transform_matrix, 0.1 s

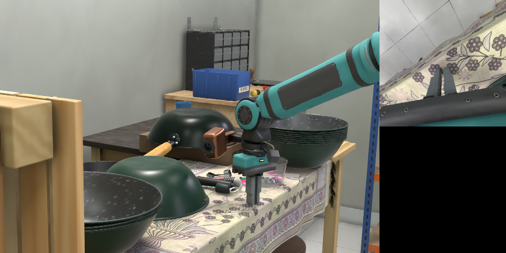R 657 329 13, 0 0 -100, -42 91 0, 8. Camera -719 845 492, 95 -24 -20, -24 -97 2
matrix: -0.907 -0.422 -0.002 0.657 -0.422 0.907 -0.001 0.329 0.003 0.000 -1.000 0.013; gripper: 0.008

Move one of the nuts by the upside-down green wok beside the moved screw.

matrix: -0.907 -0.422 0.005 0.657 -0.422 0.907 0.001 0.329 -0.005 -0.001 -1.000 0.014; gripper: 0.018
